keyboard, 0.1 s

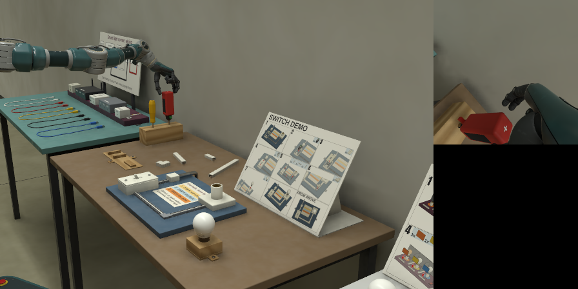R -230 479 2301, 20 93 -32, 81 2 59, 64, tips 15 7 124, 24 86 125, 6 87 125, -10 40 66, -21 39 59. Base. Camera 688, 0 31 95, 100 1 0

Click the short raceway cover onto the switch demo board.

> a1 r12 w2
